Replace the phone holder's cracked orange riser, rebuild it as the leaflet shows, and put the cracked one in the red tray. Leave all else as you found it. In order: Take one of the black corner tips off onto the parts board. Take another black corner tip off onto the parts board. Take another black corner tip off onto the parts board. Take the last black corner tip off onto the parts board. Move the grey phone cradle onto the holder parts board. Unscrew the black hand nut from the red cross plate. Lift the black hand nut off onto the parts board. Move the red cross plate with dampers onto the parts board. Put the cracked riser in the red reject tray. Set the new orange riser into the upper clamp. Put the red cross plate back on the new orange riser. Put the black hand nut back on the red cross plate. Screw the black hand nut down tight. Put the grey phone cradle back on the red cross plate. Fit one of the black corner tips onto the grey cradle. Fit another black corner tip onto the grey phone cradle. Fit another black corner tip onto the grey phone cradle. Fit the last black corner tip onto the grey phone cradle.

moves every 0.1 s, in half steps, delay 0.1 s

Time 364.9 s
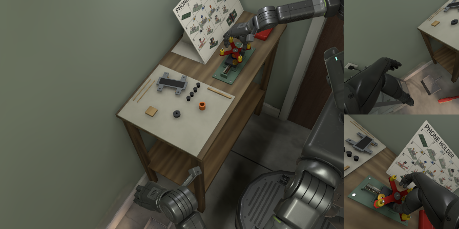C556 R544750499497600503416496554052t515513624i524580625m506580626r490540566l479539560e645696490 L467733325500600500583500444096t515512623i521394624m504394625r487393622l472396602e518734261

R502510500t500509500i500495500m500495500
Rt501502499i500499499m500499499
Rt501510498i499497499m500496498r500500498l500500498
Rt502517496i499492498m500491497r500500497l501500497
Rt502518496i499491498
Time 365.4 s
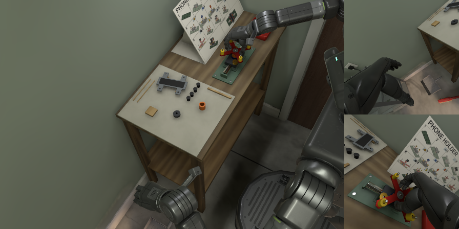C556 R544753499497600503416496554039t515519624i523573625m506574625r490540565l479539559e645697490 L467733325500600500583500444096t515512623i521394624m504394625r487393622l472396602e518734261

Rt502519496i500489498m499489497r500500497l501501497
R500496500t501519496r500500497
R500482500r500500497l500500498
R500462500r500500497l500500498
R498436498
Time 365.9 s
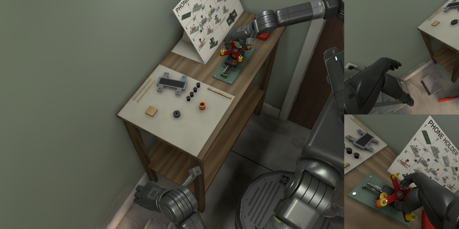C556 R544753499497600503416496554037t515520624i523572625m506572625r490540560l479540555e645697490 L467733325500600500583500444096t515512623i521394624m504394625r487393622l472396602e518734261

R493420491r500501497l500501498
R470418468e468462500 Le500498500
R447430445e437458500
R425458422r499501499l500501499e415460499
R416482413e402470496
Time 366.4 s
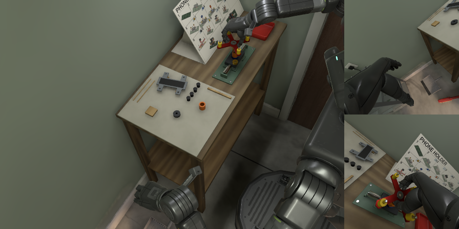C556 R539736494496600503416496554037t515520624i523571625m506572625r491541557l479541552e639690490 L467733325500600500583500444096t515512623i521394624m504394625r487393622l472396602e518734260

R413496408e393470488
R413498408r500501499
R413496410
R415498409
R415496409e390482458
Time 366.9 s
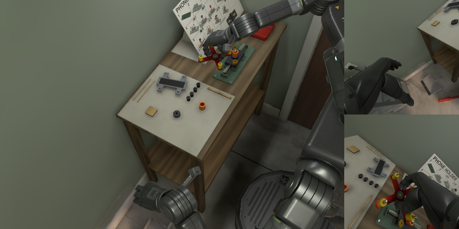C556 R517734472497600503416496554037t515520624i523571625m506572625r490542556l478542551e614684487 L467733325500600500583500444096t515512623i521394624m504394625r487393622l472396602e518734261

R415498409e391484450
R415500410e396488444
R416508413e399502439
R422528417e405514438
R429550422e411530438
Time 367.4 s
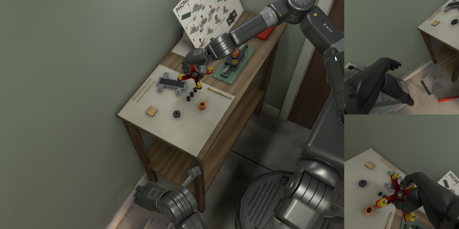C556 R496735451497600503416496554037t515520624i523571625m506572625r490543556l478542551e588681475 L466733325500600500583500444096t515512623i521394624m504394625r487393622l472396602e518734261

R440578434e426544446
R451590445e436548449
R463584461
R474566470
R486536484
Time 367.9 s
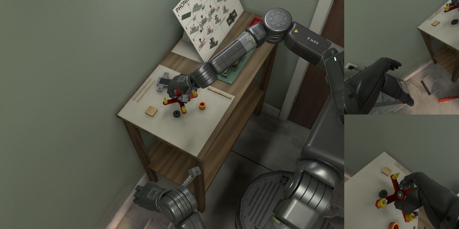C556 R481753435497600503416496554037t515520624i523571625m506572625r490543556l478542551e570691462 L466733325500600500583500444096t515512623i521394624m504394625r487393622l472396602e518734260

hold
R502498500
hold
hold
hold
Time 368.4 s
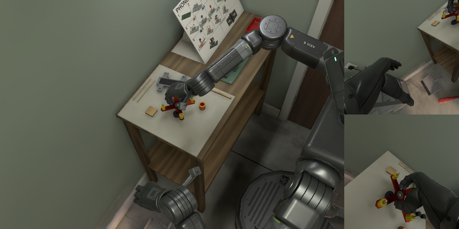C556 R479758433497600503416496554037t515520624i523571625m506572625r490543556l478542551e568694460 L467733325500600500583500444096t515512623i521394624m504394625r487393622l472396602e518734261

hold
hold
hold
R504496501
R506496501
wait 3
R495516491498502500500
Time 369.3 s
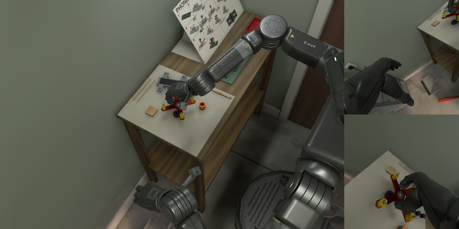C556 R479758433497600503416496554037t515520624i523571625m506572625r490543556l478542551e568694460 L467733325500600500583500444096t515512623i521394624m504394625r487393622l472396602e518734261

R490532483
R491544479
R494538485500502500500
R499522492
R500506498
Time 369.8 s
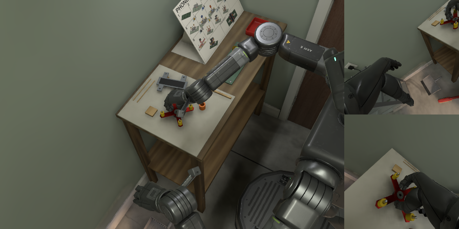C556 R477766429497600502417497555037t515520624i523571625m506572625r490543556l478542551e565699457 L466733325500600500583500444096t515512623i521394624m504394625r487393622l472396602e518734261

R502498500
hold
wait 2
Rt500510498i500496499m499495499
Rt500499500i500499500m500499500
Ri500501500m500501500
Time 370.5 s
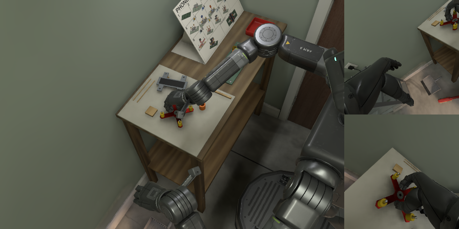C556 R477767429497600502417497555038t515519624i523572625m506572625r490543556l478542551e565700456 L466733325500600500583500444096t515512623i521394624m504394625r487393622l472396602e518734261

Rt500499500i500502500m500502500
Rt500499500i500503500m500502500
Rt500498500i500503500m500503500
Rt500493500i500508500m500509500r500500503l500499501
R502494500t500488500i500513500m500513500r500499504l500498505
R504472501t500491500r500498507l500499504e500480498
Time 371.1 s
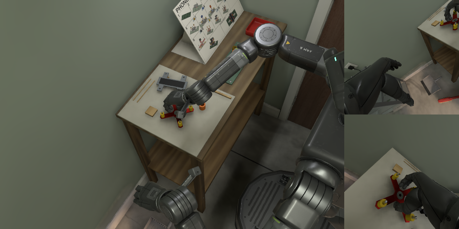C556 R477766429497600502417497555052t514512624i523580625m507580626r490542558l478541552e565700456 L467733325500600500583500444096t515512623i521394624m504394625r487393622l472396602e518734261

R504444502e504464501
R509412507500500500500r500500503l500500502e513446508
R516396514r500500502
R534394535r500500502
R552412551r500500502l501500502
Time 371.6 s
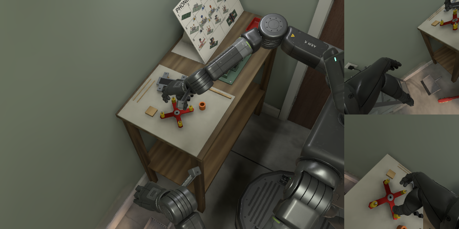C556 R478749431497600502417496555067t514505624i523588625m507588625r490541564l478540557e567691458 L467733325500600500583500444096t515512623i521394624m504394625r487393622l472396602e518734261

R570444571
R580472581r500500501e582478571
R586492588l500499501e586488569
R586496588e594494566
R586500586e593506560
